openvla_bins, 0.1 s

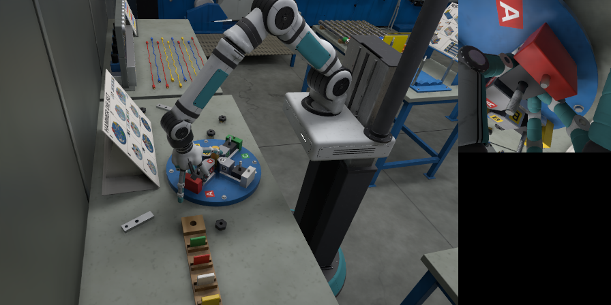R -122 71 1139, 12 59 80, -81 -40 42, 29, tips 0 -44 146, 111 -36 130, 5 9 144, -7 10 143, -111 -36 130. Base. Camera 835, 8 -78 -62

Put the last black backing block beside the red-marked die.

128 129 129 128 128 128 22 128 128 128 128 128 128 128 128 128 128 128 128 128 128 128 128 128 128
